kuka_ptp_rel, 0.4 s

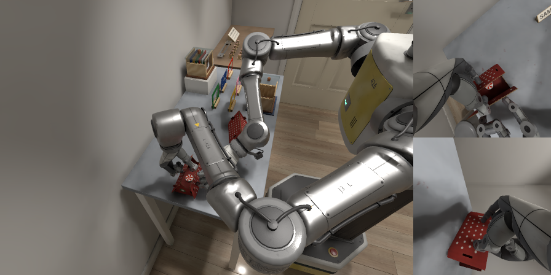R joints 91 9 -102 98 13 -58 45, 571 272 66, 76 -4 -64, 7 100 2, 31, tips 13 18 134, 16 83 135, 7 47 80, -11 44 72. L joints 67 60 -63 102 84 -88 52, 621 271 75, -56 2 -83, -83 4 56, 19, tips 16 -29 122, 16 -81 123, 7 -47 76, -11 -43 68. Torso joints 633. Base. Camera 432 631 678, 21 -64 -74, -96 -27 -4

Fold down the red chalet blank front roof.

R: PTP_REL {A1 -0.54, A2 0.23, A3 -0.02, A4 -2.28, A5 -0.14, A6 2.29, A7 -0.80}
R: GRIP(31.0)
L: PTP_REL {A1 3.28, A2 -4.57, A3 -1.56, A4 -10.42, A5 7.82, A6 -7.13, A7 -4.83}
L: GRIP(17.8)
L: SET_index({index_x 0.1, index_y 1.5, index_z 0.2})
L: SET_middle({middle_x 0.0, middle_y 0.3, middle_z 2.6})
L: SET_ring({ring_x 0.0, ring_y -0.3, ring_z 1.1})
